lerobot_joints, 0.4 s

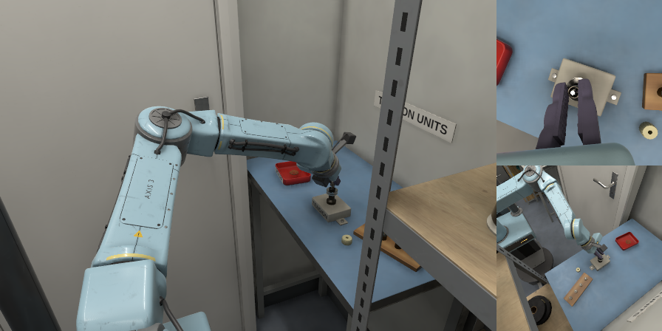R joints -78 74 -72 89 91 52 115, 596 442 101, 55 31 -78, 49 -87 0, 12. Torso joints 524. Camera 126 -249 609, 28 83 -49, 94 -35 -5
{"j1.pos": -78.5, "j2.pos": 74.4, "j3.pos": -72.5, "j4.pos": 89.2, "j5.pos": 90.9, "j6.pos": 51.8, "j7.pos": 114.5, "grip.pos": 16, "t1.pos": 523.9}

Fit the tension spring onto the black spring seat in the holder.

{"j1.pos": -78.4, "j2.pos": 75.0, "j3.pos": -72.0, "j4.pos": 89.2, "j5.pos": 91.9, "j6.pos": 51.5, "j7.pos": 114.2, "grip.pos": 0, "t1.pos": 523.9}
